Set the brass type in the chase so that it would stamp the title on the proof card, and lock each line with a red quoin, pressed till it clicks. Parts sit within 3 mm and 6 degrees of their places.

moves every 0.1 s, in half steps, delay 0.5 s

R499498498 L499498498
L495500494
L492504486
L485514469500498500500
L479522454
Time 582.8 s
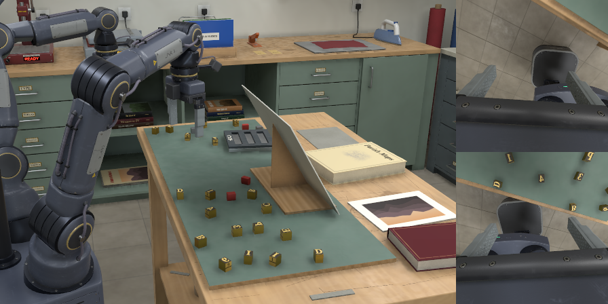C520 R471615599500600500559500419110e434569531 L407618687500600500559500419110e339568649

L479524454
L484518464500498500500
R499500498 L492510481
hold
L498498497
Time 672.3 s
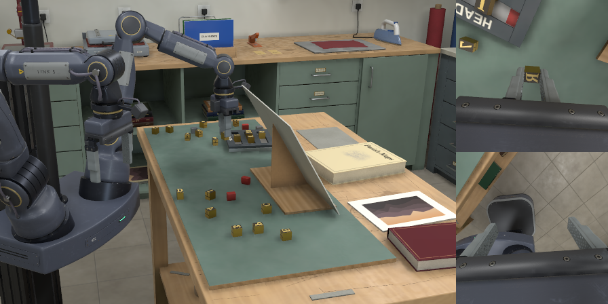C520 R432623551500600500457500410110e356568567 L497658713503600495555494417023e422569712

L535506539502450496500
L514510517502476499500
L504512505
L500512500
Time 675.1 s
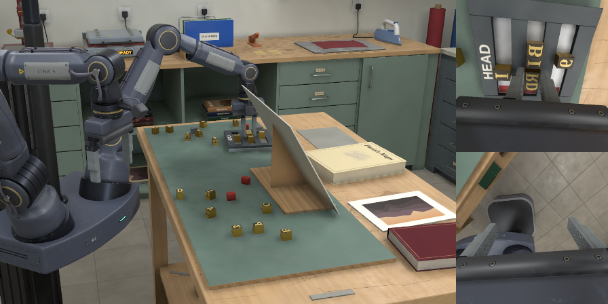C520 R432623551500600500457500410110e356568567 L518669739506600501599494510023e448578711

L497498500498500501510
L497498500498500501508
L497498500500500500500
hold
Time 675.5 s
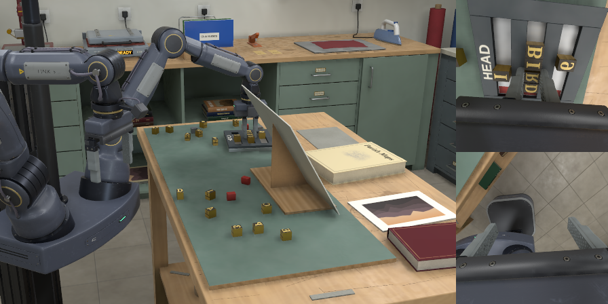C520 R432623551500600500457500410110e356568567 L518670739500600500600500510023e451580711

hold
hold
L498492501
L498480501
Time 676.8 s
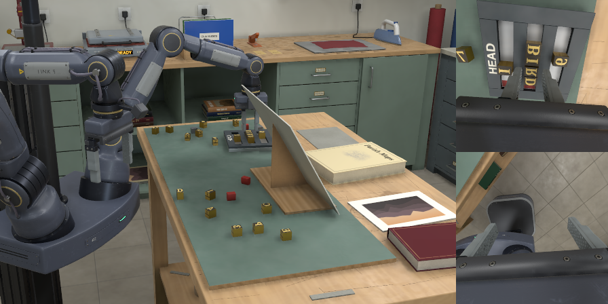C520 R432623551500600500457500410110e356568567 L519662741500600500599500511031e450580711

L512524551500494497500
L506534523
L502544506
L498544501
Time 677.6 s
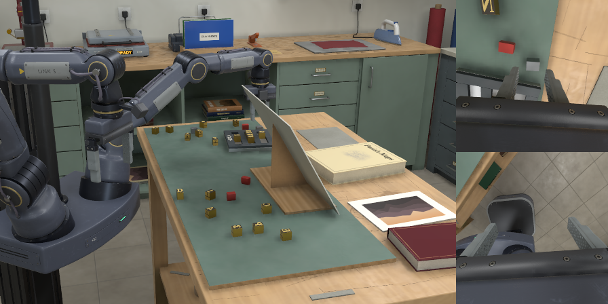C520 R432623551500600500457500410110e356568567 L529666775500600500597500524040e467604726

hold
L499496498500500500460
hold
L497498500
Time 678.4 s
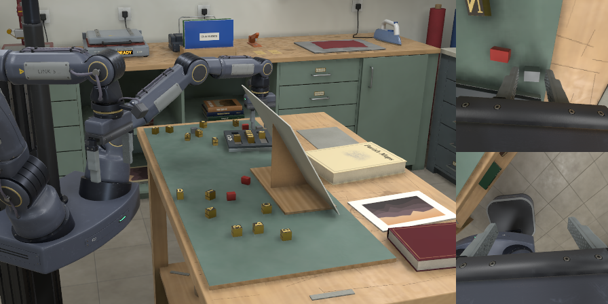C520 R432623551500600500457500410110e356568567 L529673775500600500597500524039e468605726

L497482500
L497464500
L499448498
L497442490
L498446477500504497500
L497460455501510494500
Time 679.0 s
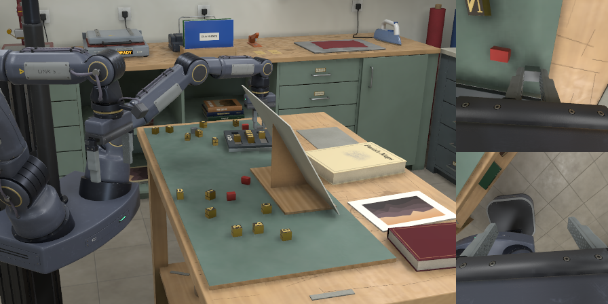C520 R432623551500600500457500410110e356568567 L529673775500600500597500524023e468605726

L497478431501516492500
L498490418503516490500
L497498424501516492500
L497504448501512494500e472468485
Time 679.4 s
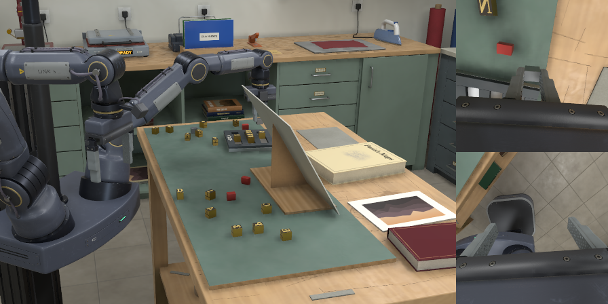C520 R432623551500600500457500410110e356568567 L529664774500600500597500524023e467603726

L497510472
L497512490
L499512498499500498500
L499508498
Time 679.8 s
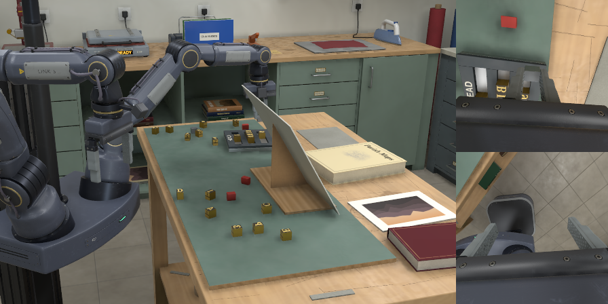C520 R432623551500600500457500410110e356568567 L529659762506600501599494515023e460591718

hold
hold
hold
L497508500
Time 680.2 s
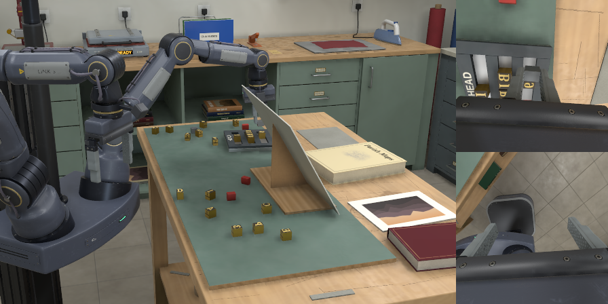C520 R432623551500600500457500410110e356568567 L528661755508600501599492510023e457587716

L496516501497500500500
L496520501
L496516501
L496512498
L493508497
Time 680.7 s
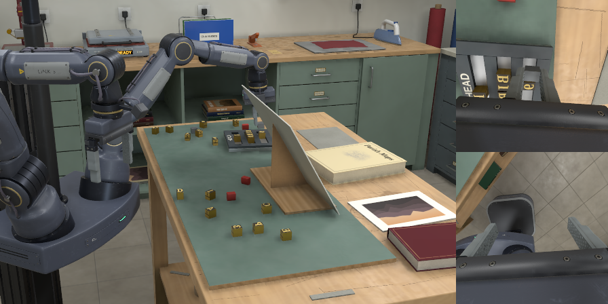C520 R432623551500600500457500410110e356568567 L528663755508600501599492510023e457587717

L494506499498500504500
L497504502499500508500
L498506504499500513500
L497506507499500513500
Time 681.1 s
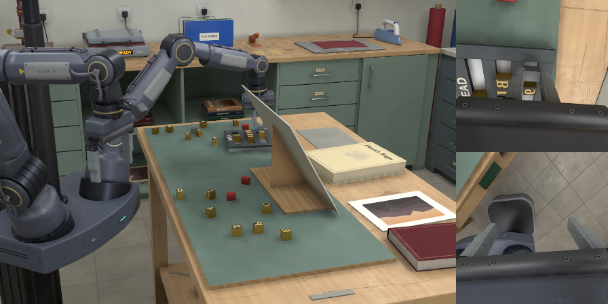C520 R432623551500600500457500410110e356568567 L528667755508600499599492510023e458588717

hold
hold
hold
hold
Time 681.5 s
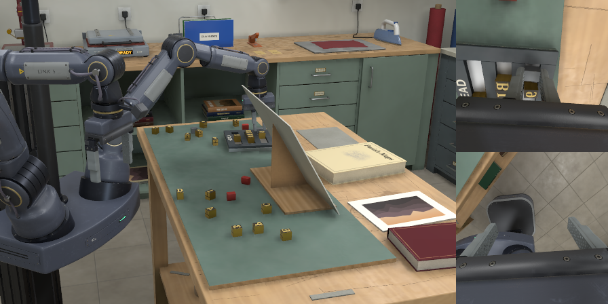C520 R432623551500600500457500410110e356568567 L528669755506600499599494510023e459589718

L497498500500500500510
L497498500500500500508
hold
hold
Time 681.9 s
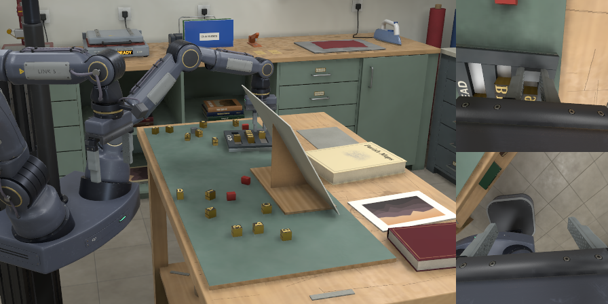C520 R432623551500600500457500410110e356568567 L528670756500600498599500510023e462592718

L499496498
L500484500
L497472500500500500509
L494460495500504500500
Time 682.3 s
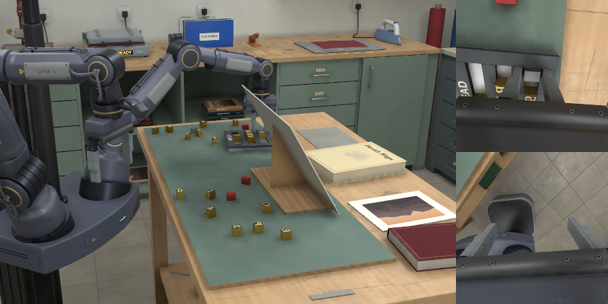C520 R432623551500600500457500410110e356568567 L528670756500600498599500510033e462592718

L485460486500508500500
L466470463500524500500
L443484438500540500500
L424490412500556500500
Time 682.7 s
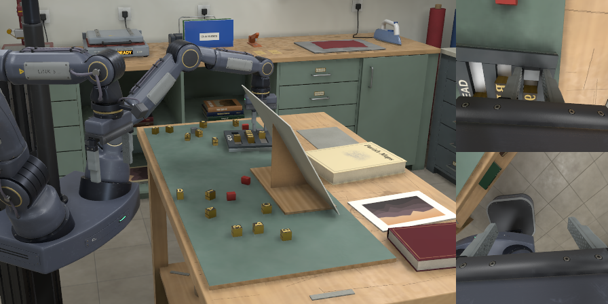C520 R432623551500600500457500410110e356568567 L528668756500600498599500510031e462592718

L415490396500566500500
L418490389500568500500
L417492382500570500500
L425492382500568500500
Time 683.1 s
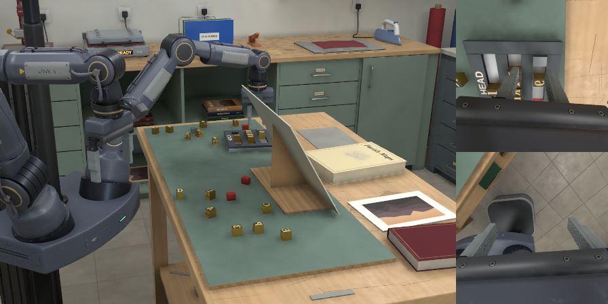C520 R432623551500600500457500410110e356568567 L523662751500600498600500498040e458587716

L428492377500570500500
L438494377500568503500
L445496372500568503500
L454496371498568501500
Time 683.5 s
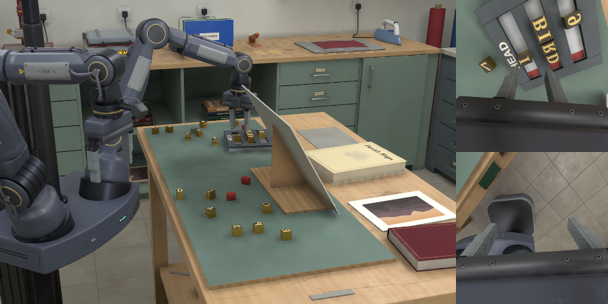C520 R432623551500600500457500410110e356568567 L507660730500600499589500454040e439574712

L459498364500568500500
L469498365500568500500
L478500363498568501500
L487502362498568501500
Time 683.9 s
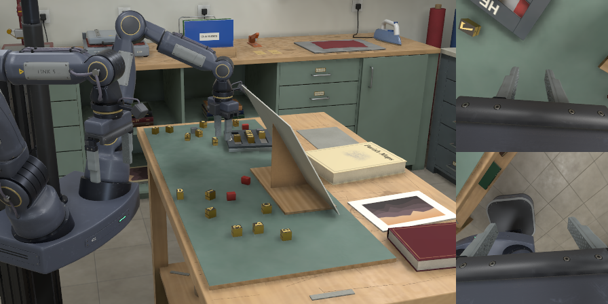C520 R432623551500600500457500410110e356568567 L493659705499600500556500417040e423569712

L494504359498568501500
L500506360498568501500
L504508362497568500500
L505510370497564500500
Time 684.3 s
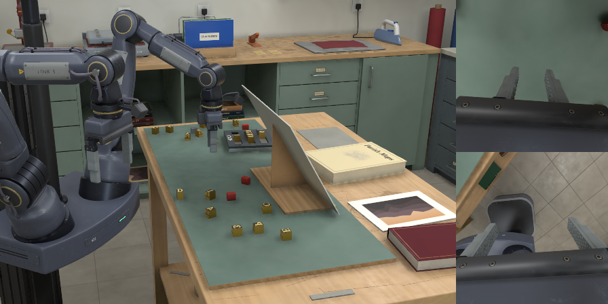C520 R432623551500600500457500410110e356568567 L485659678500600501511501401040e421569712

L507510384497558500500
L506518422499538498500
L504528458499522498500
L501542484
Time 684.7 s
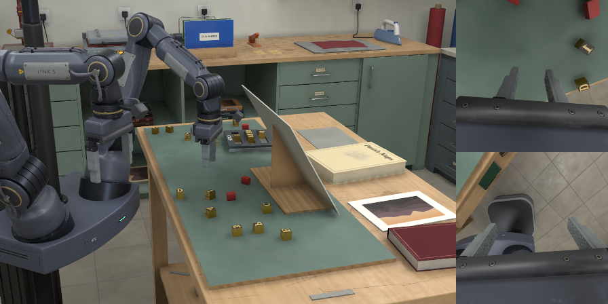C520 R432623551500600500457500410110e356568567 L484660649499600501462501407040e435570704

L500548497
L500542503e521512495
L498526501
L498512501
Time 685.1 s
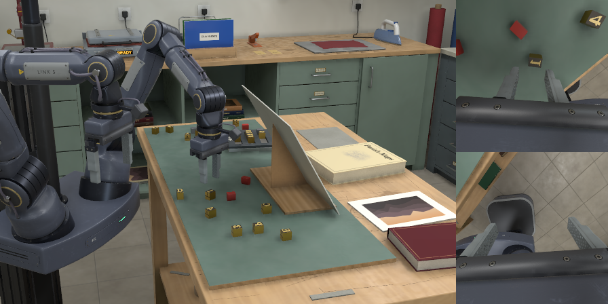C520 R432623551500600500457500410110e356568567 L485663628500600501433501426040e448574691

L498502501
hold
hold
hold
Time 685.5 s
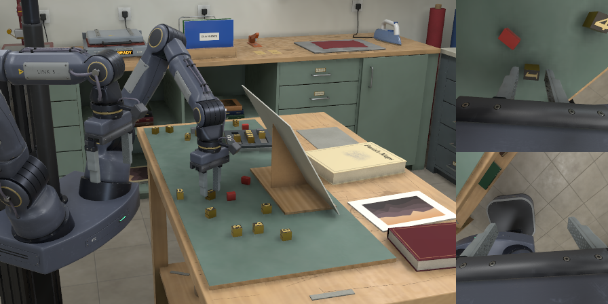C520 R432623551500600500457500410110e356568567 L485672627500600500431500428040e452576688

hold
L500500503
hold
hold
hold
L500500500500500500460
hold
L498498501
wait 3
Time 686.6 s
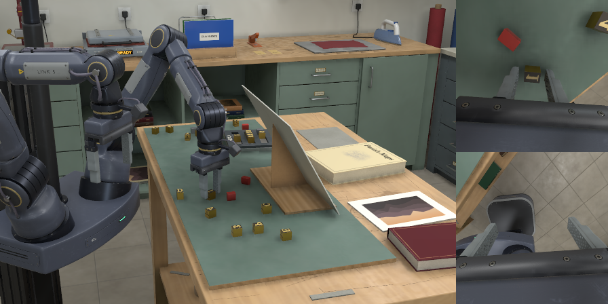C520 R432623551500600500457500410110e356568567 L485673627500600500431500428040e453577688

L498492501
L498480501
L498462501
L500444503
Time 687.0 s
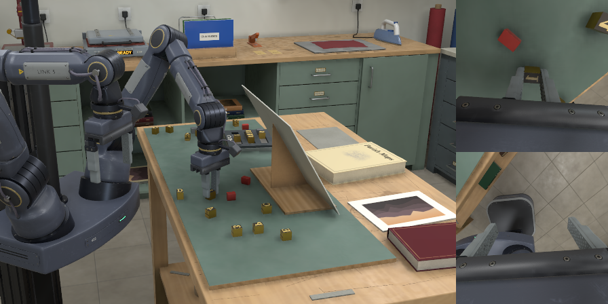C520 R432623551500600500457500410110e356568567 L485673627500600500431500428023e453577688

L499440513500494500500
L496452532500484500500
L494468563498468501500
L491480597498452501500
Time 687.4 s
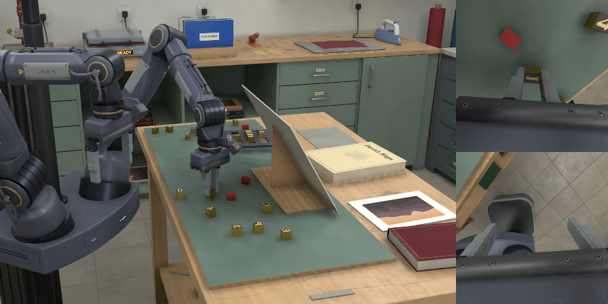C520 R432623551500600500457500410110e356568567 L485671627500600500431500427023e452576688

L490486620498440501500
L491490627498434501500
L497492633498432501500
L503492631498434501500
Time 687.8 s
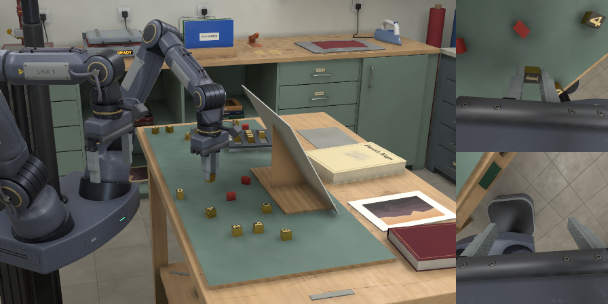C520 R432623551500600500457500410110e356568567 L485661631500600500437500422023e447574692

L509494629498434501500
L516496632498432501500
L523498631500432500500
L532498627499432498500
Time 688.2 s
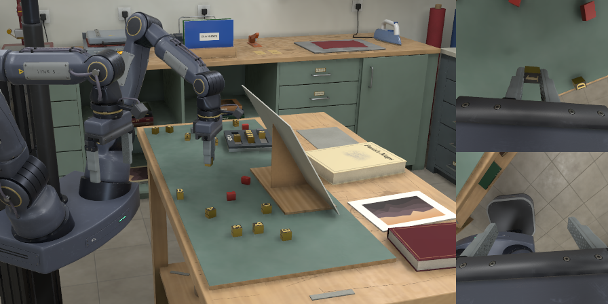C520 R432623551500600500457500410110e356568567 L484658656500600498475498403023e433570705

L542500627499432498500
L549502623499432498500
L556502620500434497500
L563502615500434497500
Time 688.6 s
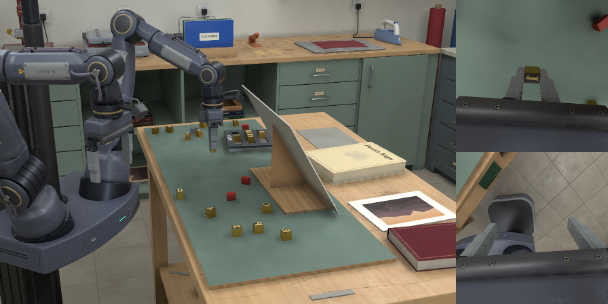C520 R432623551500600500457500410110e356568567 L487657682500600496523496403023e421568712

L570504615500432497500
L575506611500432497500
L578506609500432497500
L581504602500434497500
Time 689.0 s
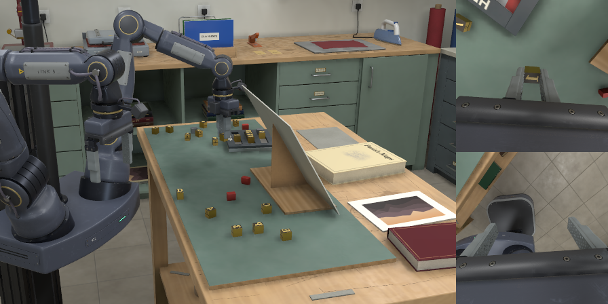C520 R432623551500600500457500410110e356568567 L496658708503600495566495425023e421569712

L577504590499440496500
L568504577502448496500
L547506552502464496500
L526510526500480497500
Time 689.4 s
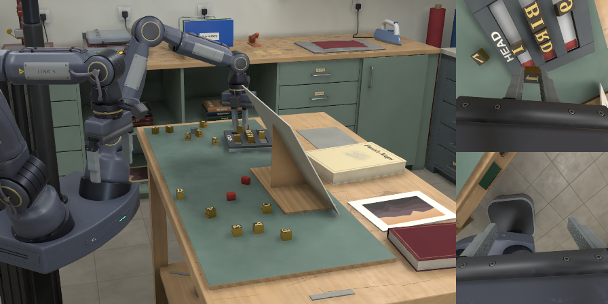C520 R432623551500600500457500410110e356568567 L511659731506600497593494464023e435572712

L510512507
L502510499
L498508497
L498504497500500500500
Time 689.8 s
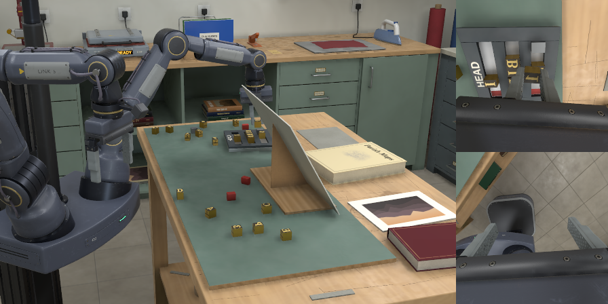C520 R433623551500600500457500410110e356568567 L527660749508600500600492504023e453582714

hold
hold
L497496500
hold
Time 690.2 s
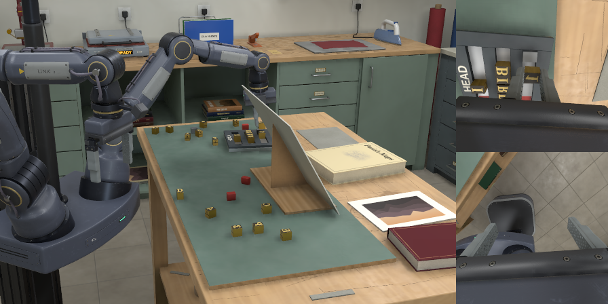C520 R432623551500600500457500410110e356568567 L529663751509600501599491510023e457586715

hold
L497496500
L496496498
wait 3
L497508500
L497516500
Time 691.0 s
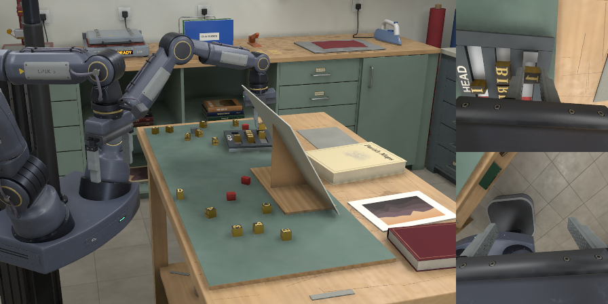C520 R432623551500600500457500410110e356568567 L529663751509600501599491510023e457586715

L497520500
L497516500
L494510499
L493506500
L494504499501500504500
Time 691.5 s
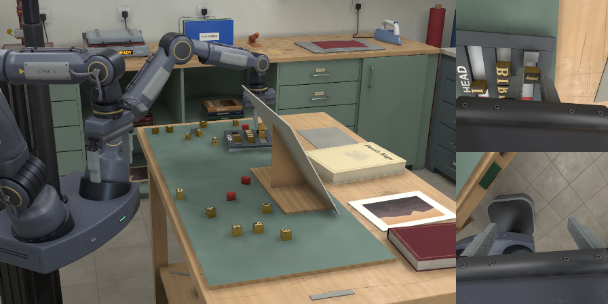C520 R432623551500600500457500410110e356568567 L529664751508600501599492510023e457585715

L497506500500500510500
L499508498499500513500
L500506500498500511500
hold
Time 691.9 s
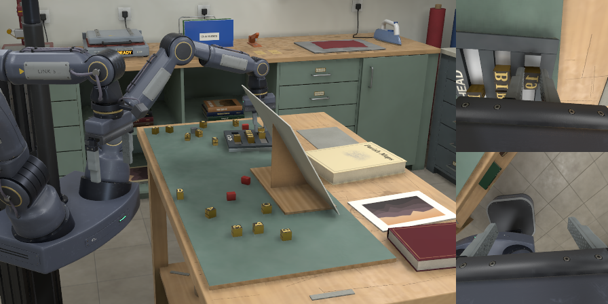C520 R432623551500600500457500410110e356568567 L528668751508600501599491510023e457586715

L497500500500500503500
L497498500
hold
L497498500500500500510
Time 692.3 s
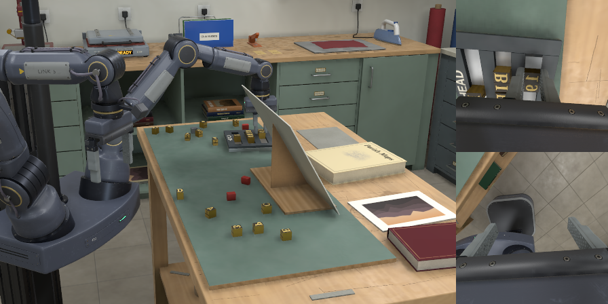C520 R433623551500600500457500410110e356568567 L528669751502600501600498510023e460588715

L497498500500500500508
hold
hold
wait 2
L499496498
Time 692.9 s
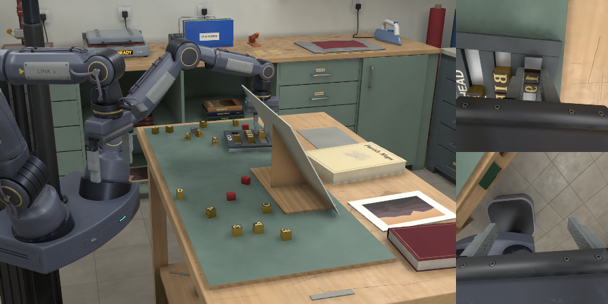C520 R432623551500600500457500410110e356568567 L528670751500600500600500510023e462590715

L500484500
L497472500500500500509
L494462495500502500500
L488458487502508499500
L469468463500522500500
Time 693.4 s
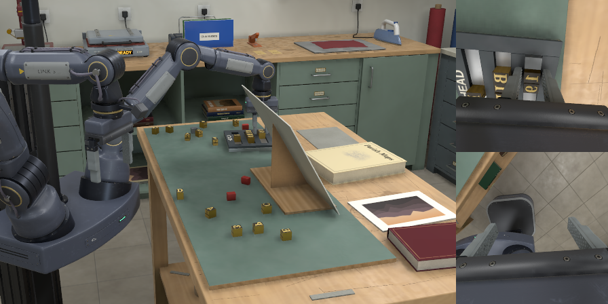C520 R432623551500600500457500410110e356568567 L528670751499600500600501510031e462590715

L447484437500536500500
L430492410500550500500
L422492396500558500500
L419490388500562500500
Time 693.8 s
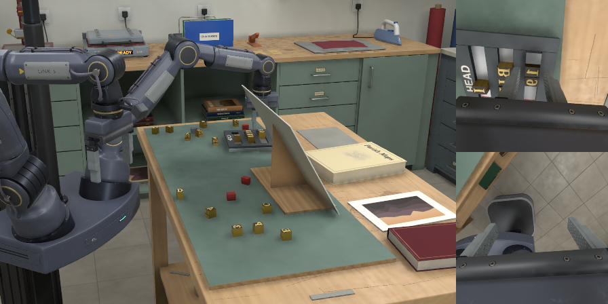C520 R432623551500600500457500410110e356568567 L528664750500600500600500509040e461589714

L421492387498560501500
L423492383498562501500
L427494385498562501500
L429494381498562501500
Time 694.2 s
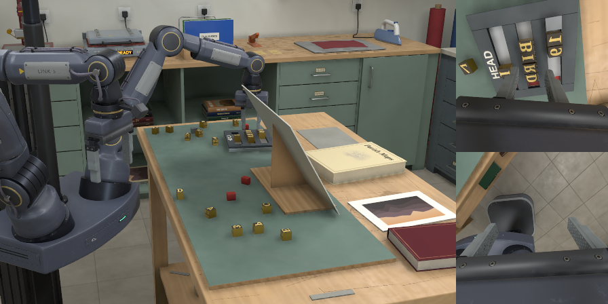C520 R432623551500600500457500410110e356568567 L517661736500600501598500480040e449579711

L434494377498562501500
L440494378500560500500
L443496373500562500500
L449498371500562503500
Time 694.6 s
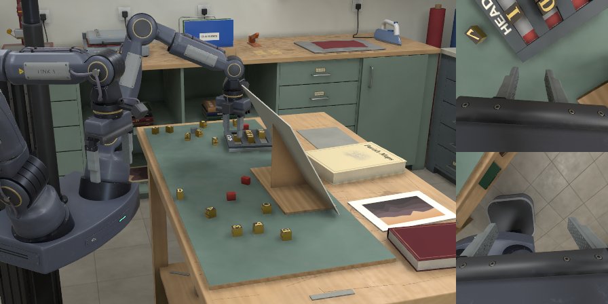C520 R432623551500600500457500410110e356568567 L501660713501600501580500440040e431570710

L454498368500562503500
L463498369498562501500
L469500367498562501500
L479502365498560501500
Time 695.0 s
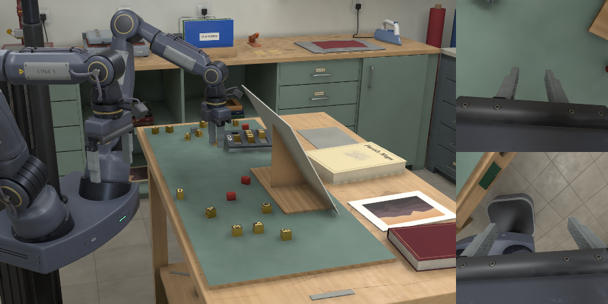C520 R432623551500600500457500410110e356568567 L487659688501600501547500412040e420568712

L488502363498560501500
L498502361498562501500e583518430
L507504362498562501500
L520506367498562501500
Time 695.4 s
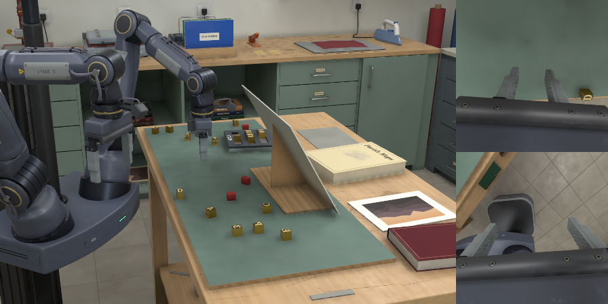C520 R432623551500600500457500410110e356568567 L478659661501600501503501400040e424568710

L529506369497562500500
L538508382497556500500
L540510398499550498500
L531518431499534498500
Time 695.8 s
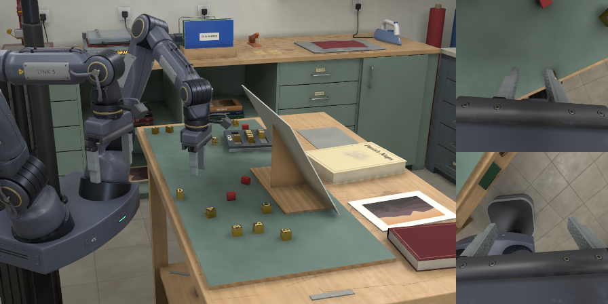C520 R432623551500600500457500410110e356568567 L476660633500600501460501408040e439570697

L519528462499520498500
L509540489
L504550499
L501542502
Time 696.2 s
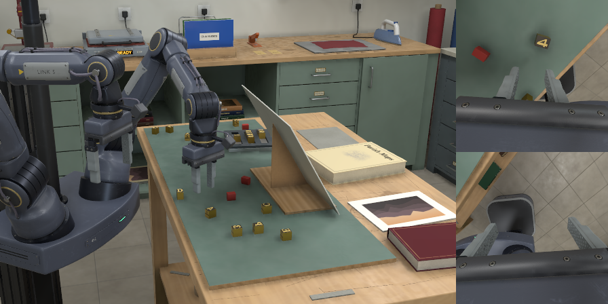C520 R432623551500600500457500410110e356568567 L482661607499600500426500433040e454578678

L498526501
L498508501
hold
L500500503
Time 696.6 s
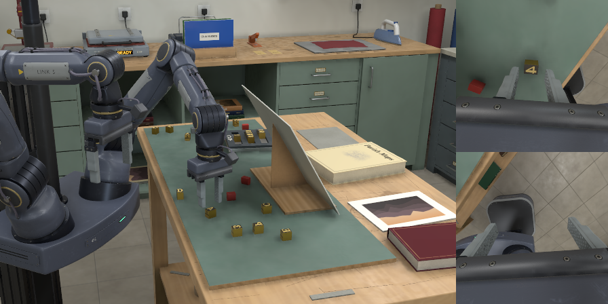C520 R432623551500600500457500410110e356568568 L486668599500600500418500443040e460584669

hold
hold
hold
L500500503
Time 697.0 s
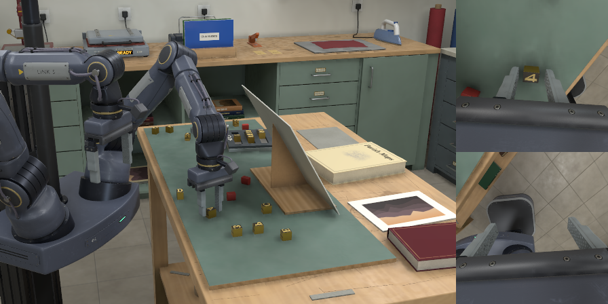C520 R432623551500600500457500410110e356568567 L486673599500600500418500443040e461586668

hold
hold
hold
L500498503500500500460
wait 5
L498492501
